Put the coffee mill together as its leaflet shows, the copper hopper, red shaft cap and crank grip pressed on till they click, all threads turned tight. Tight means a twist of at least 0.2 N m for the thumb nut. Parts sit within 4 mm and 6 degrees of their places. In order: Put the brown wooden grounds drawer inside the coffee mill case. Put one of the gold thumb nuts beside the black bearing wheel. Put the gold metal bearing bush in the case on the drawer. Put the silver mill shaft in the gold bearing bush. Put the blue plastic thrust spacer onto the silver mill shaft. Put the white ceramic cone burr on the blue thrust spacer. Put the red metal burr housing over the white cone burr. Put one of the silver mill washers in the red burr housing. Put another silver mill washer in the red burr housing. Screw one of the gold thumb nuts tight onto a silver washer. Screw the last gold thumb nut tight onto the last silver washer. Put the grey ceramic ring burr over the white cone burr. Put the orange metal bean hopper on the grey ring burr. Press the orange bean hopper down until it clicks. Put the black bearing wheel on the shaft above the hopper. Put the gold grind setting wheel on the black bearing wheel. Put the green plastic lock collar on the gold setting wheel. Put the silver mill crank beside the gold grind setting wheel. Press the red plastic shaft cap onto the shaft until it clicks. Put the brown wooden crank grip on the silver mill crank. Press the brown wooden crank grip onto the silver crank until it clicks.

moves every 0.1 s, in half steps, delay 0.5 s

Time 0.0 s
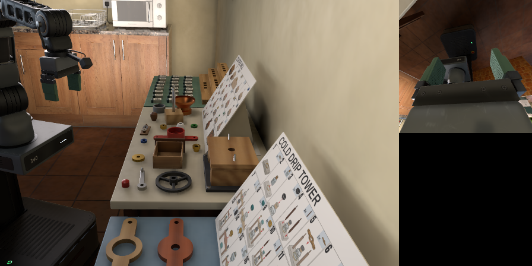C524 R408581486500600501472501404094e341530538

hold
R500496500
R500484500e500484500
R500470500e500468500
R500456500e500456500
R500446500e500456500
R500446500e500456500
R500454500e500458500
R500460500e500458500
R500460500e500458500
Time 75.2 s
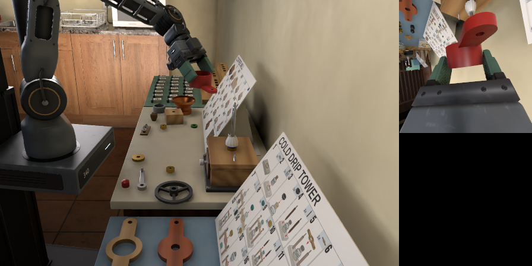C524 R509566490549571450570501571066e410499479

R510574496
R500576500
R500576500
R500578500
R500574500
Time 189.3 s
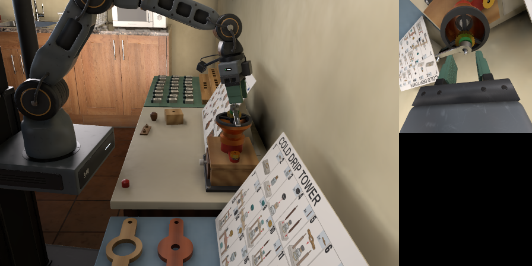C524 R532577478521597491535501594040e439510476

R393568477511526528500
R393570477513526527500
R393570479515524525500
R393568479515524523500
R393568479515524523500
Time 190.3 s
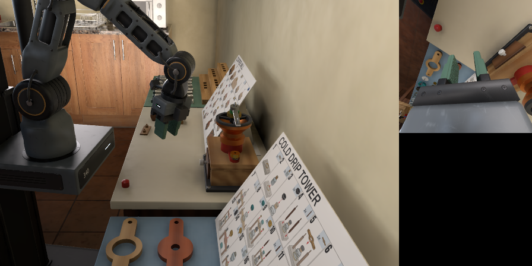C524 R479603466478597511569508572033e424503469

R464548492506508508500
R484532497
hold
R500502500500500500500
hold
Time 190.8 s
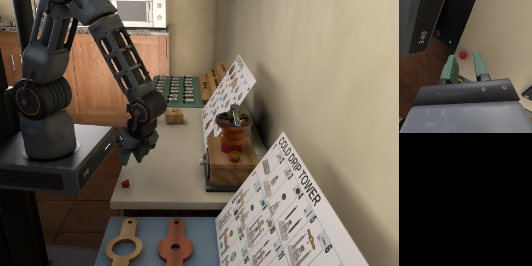C524 R455621461466589531580510559033e427505462

R500500498
R500512500
R498532500
R500542502
R500540500
R500528500500500500467
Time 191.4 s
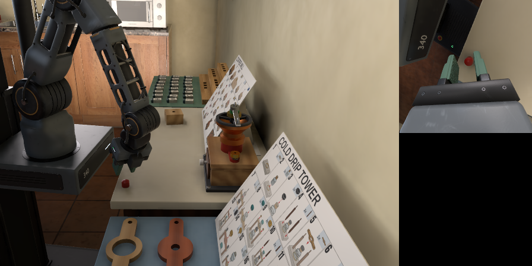C524 R452626461465588533581511557033e432508459

R500516500
hold
hold
hold
hold
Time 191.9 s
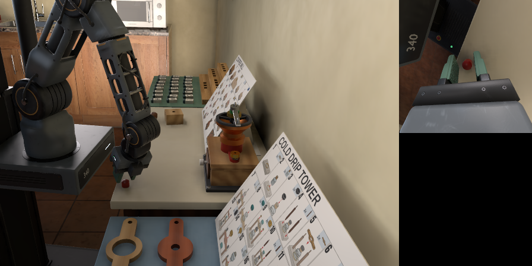C524 R452633461465588533581511557033e438512456

hold
hold
hold
R500480500
R502456500
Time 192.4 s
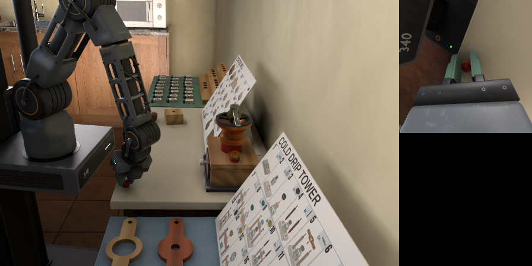C524 R452635461465588533581511557021e440513455

R508424502
R518404505500502500500
R534392508500506498500
R549392514502508498500
R569400519504510500500
R587412522504512500500
R601428528504516498500
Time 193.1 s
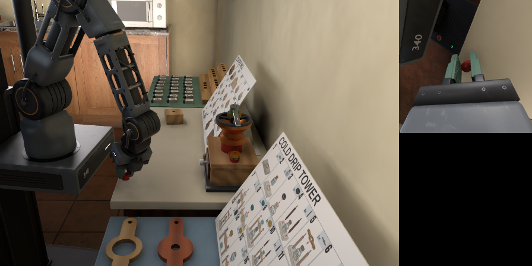C524 R453627461465588533581511557021e433508458

R609440529504516496500
R613448531502518496500
R617452531502518496500
R615454531504518494500
R617454531504518494500
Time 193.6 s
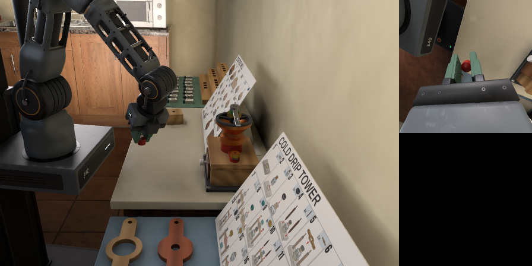C524 R467601465469588536586509551021e420502465

R617452531502518494500
R615454531502518496500
R607456527502516496500
R597462524502514496500
R573472519502512496500
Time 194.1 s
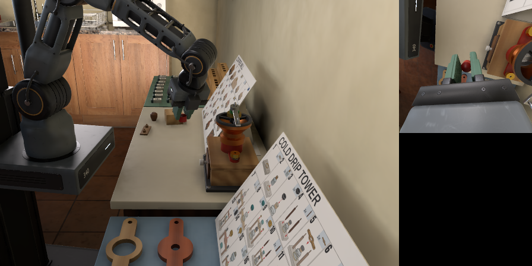C524 R495587473478588542592505538021e431506466

R549484514502508496500
R524492507502504498500
R510498504
hold
hold
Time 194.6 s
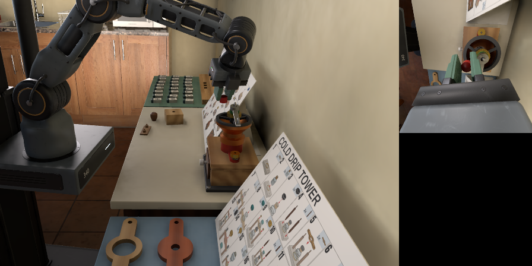C524 R523575480487588545597502525021e447516466

R500512502496496506500
R500524504495494512500
R502528506495494512500
R500524504496496508500
R498522502
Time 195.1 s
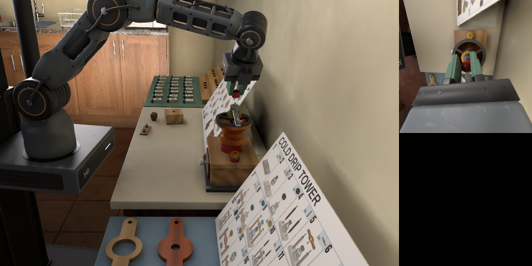C524 R530572482490588546598500521021e451519467

R498520500500500500500
R500518500
R500514500
hold
hold
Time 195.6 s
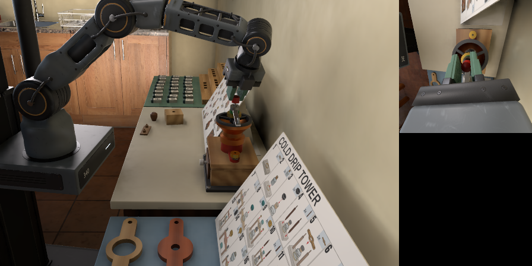C524 R530577483482589543597508525021e455523468

hold
hold
R500508500
R500506500500500502515
hold
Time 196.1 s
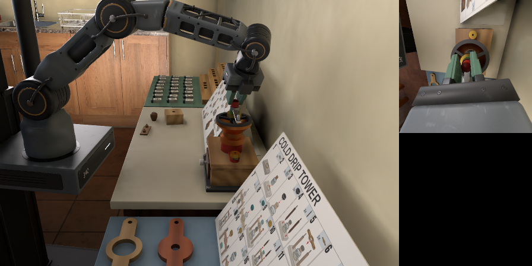C524 R530580483482588543597507525021e455523468

hold
hold
hold
hold
R500494498
R500476498
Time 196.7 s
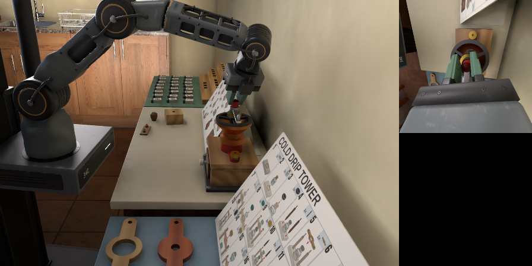C524 R530580483482588543597508525021e455524467

R496462506498502498514
R476476537496510498500
R455504570492520496500
R440530591488526497500
R434544595488528497500
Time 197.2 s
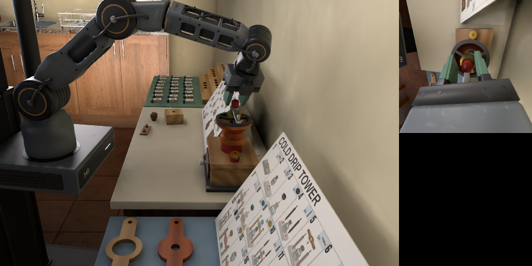C524 R530580483481588543597508525036e455524467

R434552597488530499500
R434550597488530499500
R434550597486530499500
R434552597486528499500
R432552597488528501500
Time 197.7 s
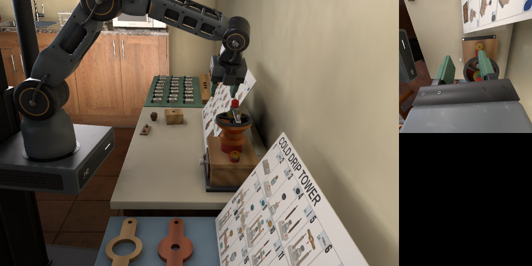C524 R520580497490591539599507510050e445514473

R432552597488528501500
R432550597488530501500
R434550597488530503500
R434552597488530503500
R432552597488528505500
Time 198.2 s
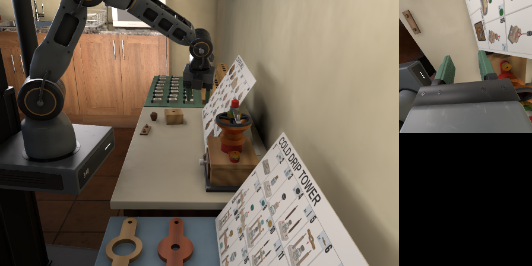C524 R503594522500596529598505483050e432507483

R430550597488528505500
R432550597488530505500
R432552599490530506500
R432552597490530506500
R434548591490528506500
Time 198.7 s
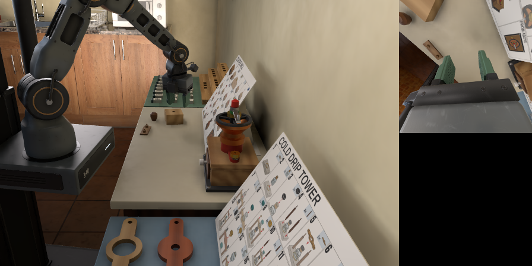C524 R485607547505598517590503457050e428508495

R440544581490524506500
R457534562494518506500
R472522541496512504500
R487508521500506502500
R496502506
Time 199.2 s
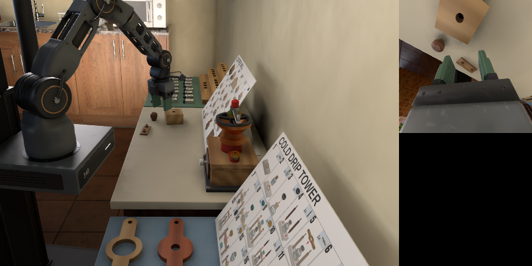C524 R467621572503600505576501435050e428517513

hold
R500500498
R500502498
R500518498
R500536498
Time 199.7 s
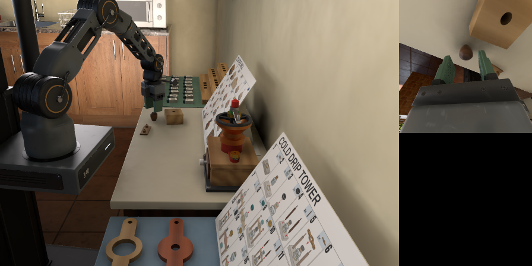C524 R458627584500600500568500426050e426525525

R500542498
R500534498500500500460
R500520498500500500460
R500510500500500500460
hold
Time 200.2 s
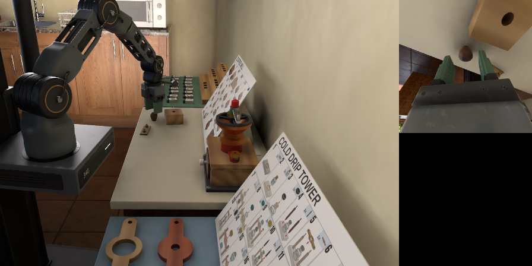C524 R458629584500600500568500426050e426526525

R500500500500500500460
R500498500500500500463
hold
hold
hold
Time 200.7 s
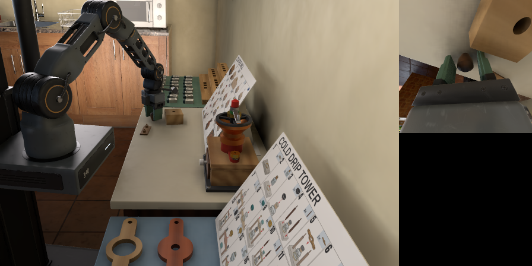C524 R458636584500600500568500426041e428530527

hold
R502480492
R503458478
R508438452
R513428425
R518420409
R520418401
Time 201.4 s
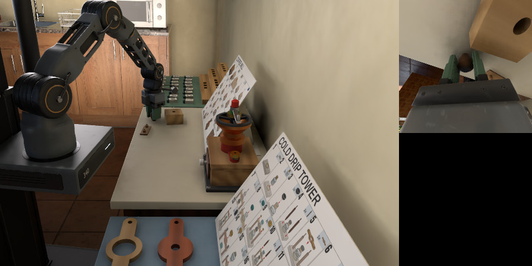C524 R458636584500600500568500426029e428530527

R519420397
R517420395
R519422395
R521422395498502500500
R527426395
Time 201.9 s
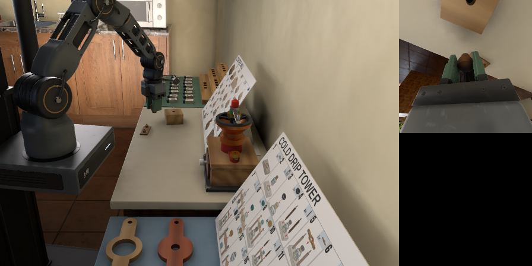C524 R460620570500600501568500426029e425516514

R533430394
R541434392
R547440392
R553446392
R561452393
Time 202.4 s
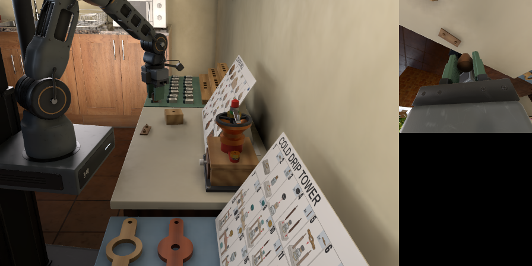C524 R466600543500600501567501426029e417503492

R567458395
R575464397
R582472398
R586478400
R590486402498500500500
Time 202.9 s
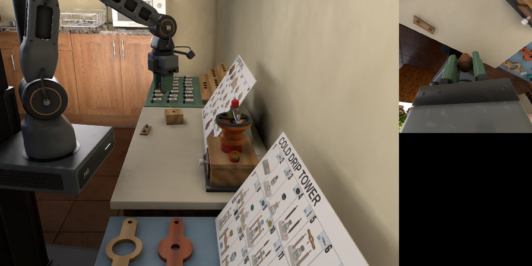C524 R477583516500600501567501426029e409499478

R596492406
R600498407
R598500412
R592502416
R585502424
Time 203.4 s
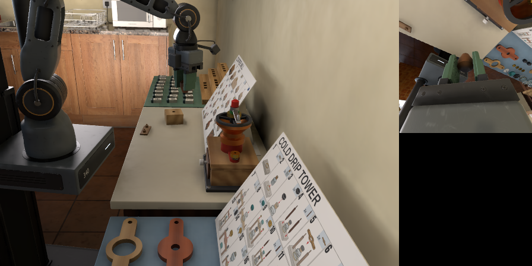C524 R496574490500600501567501426029e416501475

R566502443
R544502462
R523500481
hold
hold
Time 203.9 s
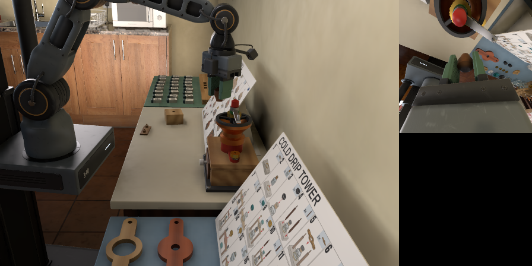C524 R521573467499600501567501426029e437509470

hold
hold
R500514500502502500500
R500528500506502500500
R500530500
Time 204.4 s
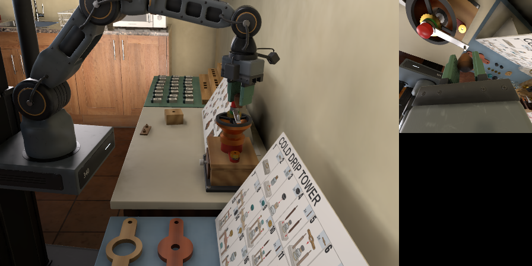C524 R531573458500600501567500426029e447516467

R500520500
R500516500
R502516500
hold
hold
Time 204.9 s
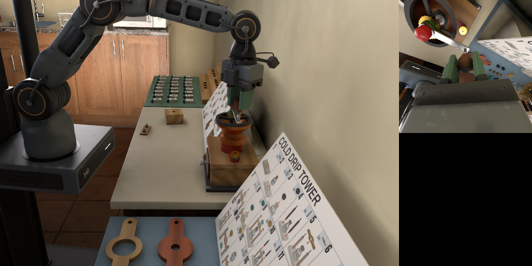C524 R531577459500600503567502426029e447516467

hold
R500500500500500500515
hold
hold
hold
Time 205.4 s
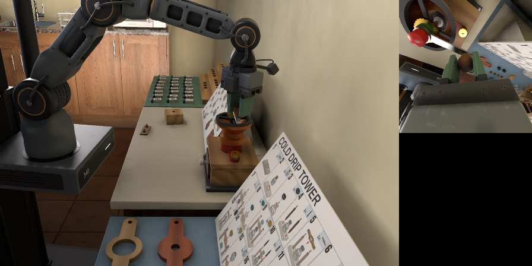C524 R531580459500600503567502426029e448517466

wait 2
R500496500
R498478500
R494460498504506502518
R480464499517526511500
R464482498529546521500
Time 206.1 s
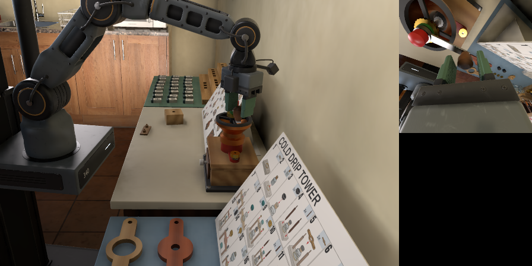C524 R531580459500600503567502426044e448517466

R456496498537558522500
R454500498543562520500
R456502498547564516500
R458504498549564512500
R464502500548564504500
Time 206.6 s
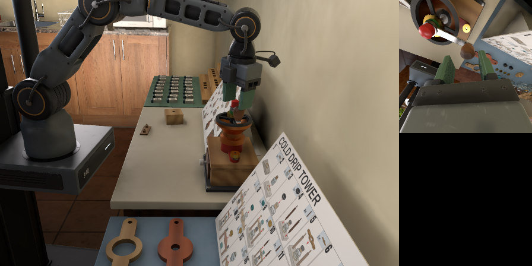C524 R528574459496599511557511419054e447516466

R472504499548564498500
R484506501548564492500
R494508500548564488500
R504508500545564482500
R510510500543564478500
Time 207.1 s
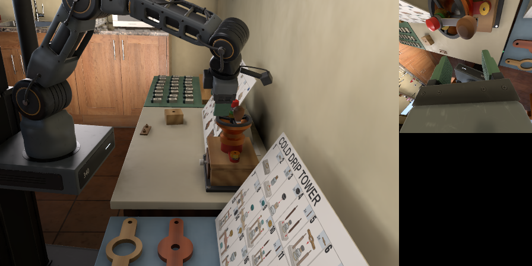C524 R517574458499586551503551414062e440512459

R518512501541566472500
R524514499537566466500
R526514497530564465500
R524514495526560463500
R522512495520556463500
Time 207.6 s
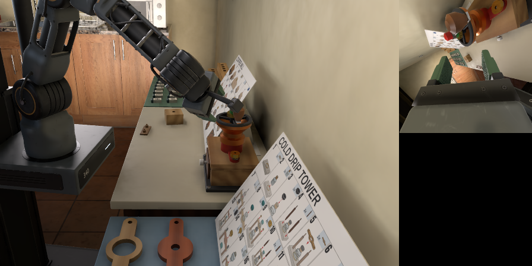C524 R515576458543557570470582452062e429506457

R518512495514552465500
R514508495509540474500
R508506496505528482500
R504500498502514490500
R502500500
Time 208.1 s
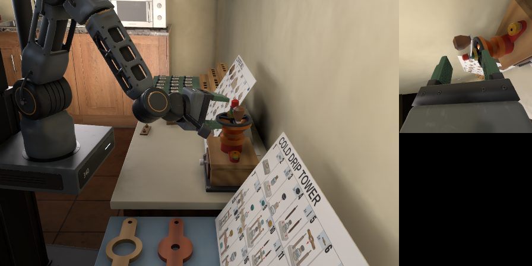C524 R520580457588519543482598494062e427505458

hold
hold
R516500501502500500500
R534500502
R544500504502500498500
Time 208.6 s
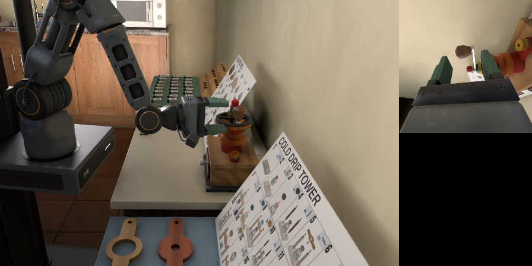C524 R523582456598501519499600502062e433508460

R542498506
R536500506
R530500505500500500460
R518500503500500500460
R508498502500500500460
hold
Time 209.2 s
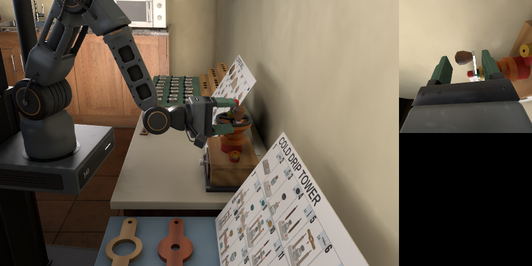C524 R529582457598500519500600503062e437510460

R500500500500500500460
R500500500500500500460
R500500500500500500460
R500500500500500500460
hold
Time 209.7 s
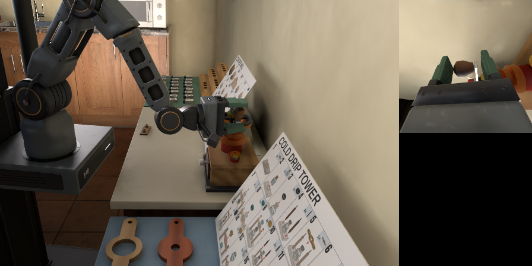C524 R535582458598499519500600504054e440512461

hold
hold
R502500502500498500521
hold
hold
